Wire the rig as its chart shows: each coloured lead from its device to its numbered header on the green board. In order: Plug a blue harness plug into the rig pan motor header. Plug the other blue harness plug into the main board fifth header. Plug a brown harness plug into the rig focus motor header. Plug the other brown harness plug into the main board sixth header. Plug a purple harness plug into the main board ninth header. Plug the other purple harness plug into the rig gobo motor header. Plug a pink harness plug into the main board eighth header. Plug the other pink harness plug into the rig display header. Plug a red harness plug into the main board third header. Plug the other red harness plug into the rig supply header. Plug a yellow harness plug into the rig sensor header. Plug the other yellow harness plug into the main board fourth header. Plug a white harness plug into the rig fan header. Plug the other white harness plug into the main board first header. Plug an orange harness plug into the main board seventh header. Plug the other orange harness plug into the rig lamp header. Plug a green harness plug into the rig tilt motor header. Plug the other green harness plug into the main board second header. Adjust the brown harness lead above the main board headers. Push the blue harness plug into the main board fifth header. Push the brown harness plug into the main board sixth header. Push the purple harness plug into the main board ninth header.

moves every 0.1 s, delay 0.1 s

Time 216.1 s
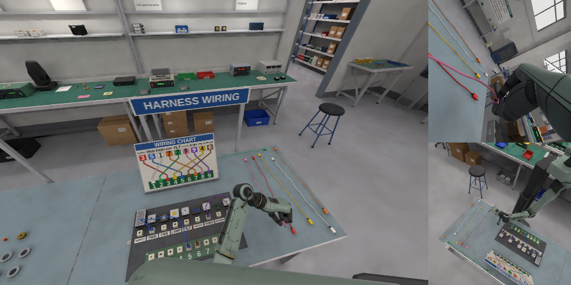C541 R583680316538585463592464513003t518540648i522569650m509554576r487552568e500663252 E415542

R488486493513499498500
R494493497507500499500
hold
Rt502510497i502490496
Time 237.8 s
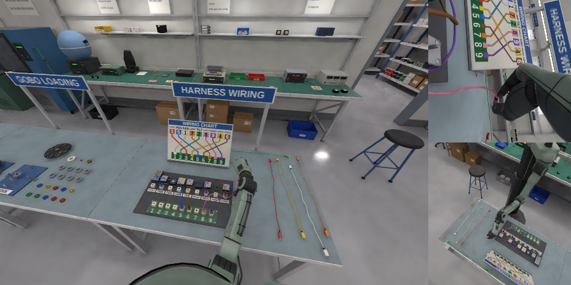C541 R551683400549570553452471583002t518542648i521571650m508554576r486552568e508661267 E467541

R467483479497511519500
R468489480496513519500
R468492480496513520500
R467495479495514520500
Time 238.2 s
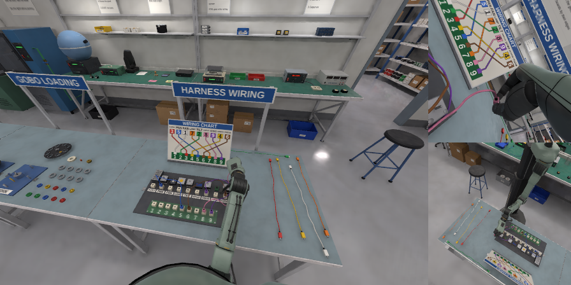C541 R536676390535583543476464590002t518542648i521571650m508554576r486552567e503664260 E467541

R467497479495516520500
R467499479495517520500
R466500479496519519500
R465501478496520519500
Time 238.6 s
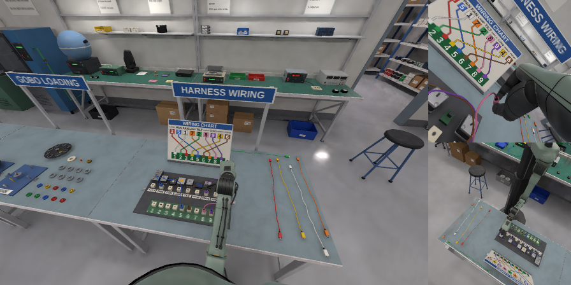C541 R521674380516594532509467594002t518542648i521571650m508554576r486552567e499665255 E467541

R465500478497521518500
R466500477498522517500
R465501477498522517500
R464501476499522516500
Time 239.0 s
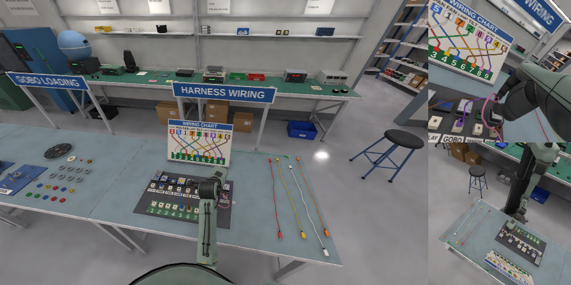C541 R505674370499596527546477586002t518542648i521571650m508554576r486552567e496666250 E467541

R464501475501523515500
R464501475502523514500
R463502475503523513500
R462502475504523512500
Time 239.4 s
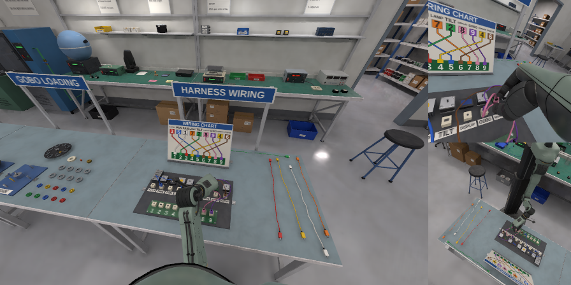C541 R489674359487594532577490563002t518542648i521571650m508554576r486552567e494666245 E467541

R462502475506523511500
R462502475507522510500
R464502476507520508500
R470502480507516506500
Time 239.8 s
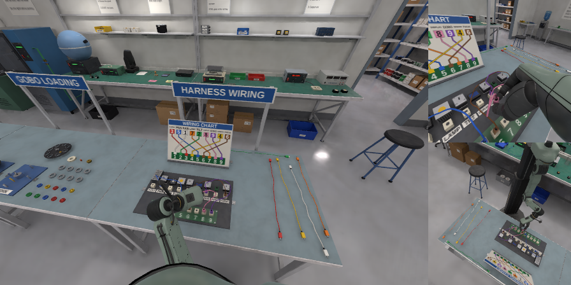C541 R473674349485587547595499531002t518542648i521571650m508554576r486552567e492666243 E467541

R479502487505511504500
R489502494502505502500
hold
Rt503512497i502489497
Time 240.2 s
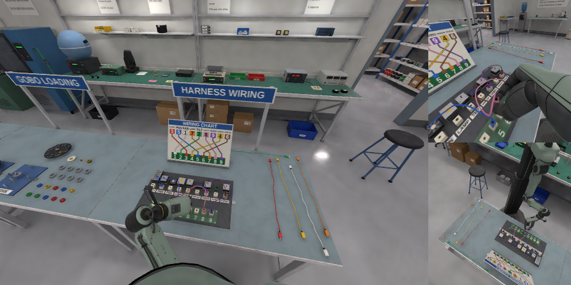C541 R464674343490581557599503513002t518542648i521571650m508554576r486552567e490666244 E467541

Rt502507498i501493498
R499500500i501494498
Rt502507498r500500501
R499501500
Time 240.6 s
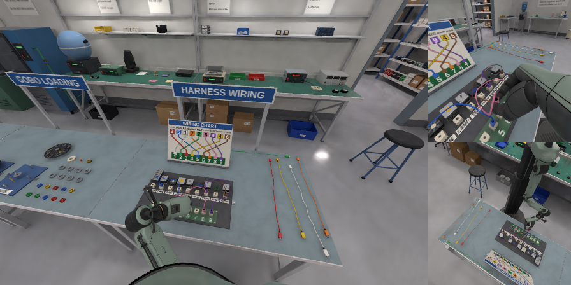C541 R463675343490582557599503514003t518541648i521571650m508554576r486552567e490666244 E467541

R499501500m500500501
R499500500
hold
hold
hold
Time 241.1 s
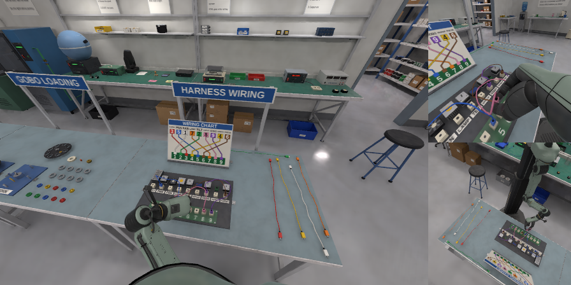C541 R463675343489582557599503514003t519541648i521572650m508554577r486552568e490666244 E467541

B501500496
B504500488
B508500477
B511500467
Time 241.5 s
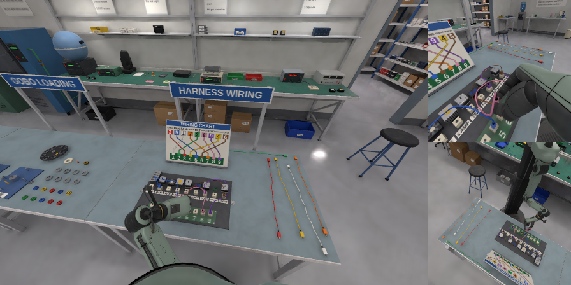C540 R463675343489582557599503514003t519541648i521572650m508554577r486552568e490666244 E467541

B513499458
R501500501 B516499450
B518499445
B520499441
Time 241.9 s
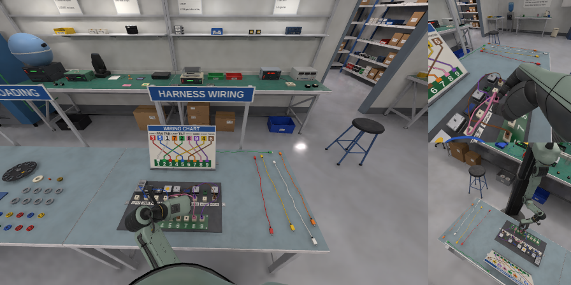C540 R463675343489582557599503514003t519541648i521572650m508554577r486552568e490666243 E467541

B520499438
B520499438
R501500500t501507498 B520499441
B519499444
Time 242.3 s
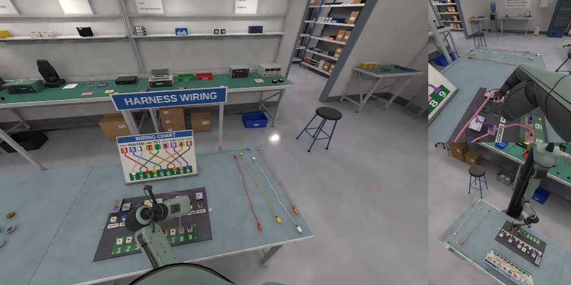C541 R463675343489582556599503514003t519541648i521572650m508554577r486552568e490666242 E467541

B517499449
B514499457
B511499466
B508500476
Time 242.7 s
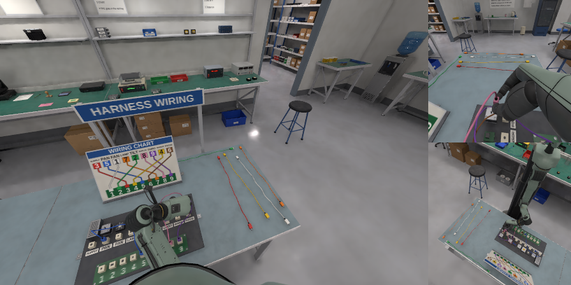C541 R463675343489582556599503514003t519541648i521572650m508554577r486552568e490666243 E467541

R499499499 B505500486
hold
R499500499
hold
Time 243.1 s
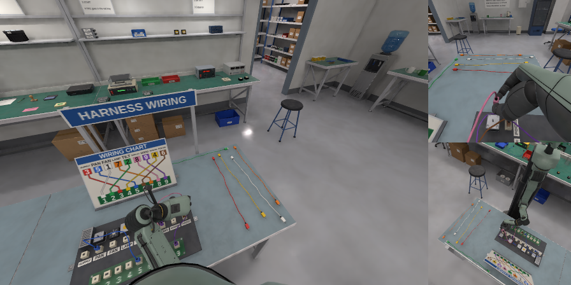C541 R463675343489582556599503514003t519541648i521572650m508554577r486552568e490666244 E467541

hold
hold
hold
hold
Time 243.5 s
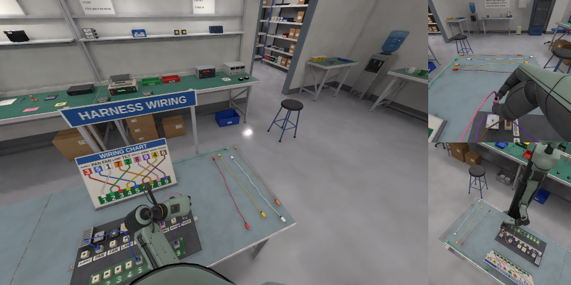C541 R463675343489582557599503514003t519541648i521572650m508554577r486552568e490666244 E467541

hold
E501500
E515501
E542501
E572502
E591503
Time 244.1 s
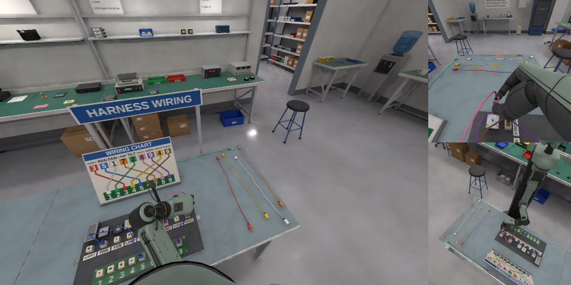C541 R470675345493582557600503508003t519541648i521572650m508554577r486552568e491666245 E471541

E588503
Rt500507498 E563502
hold
hold
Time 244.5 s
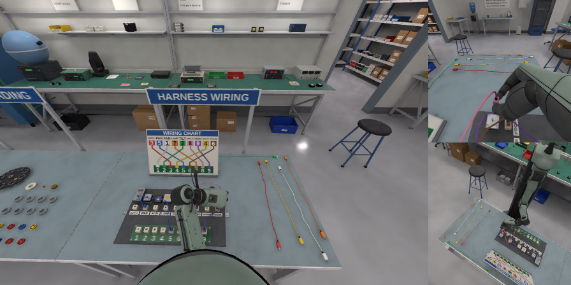C541 R514675349514582556596503472003t518541648i521572650m508554577r486552568e498666248 E492542

hold
hold
hold
hold
R487500498500496500500
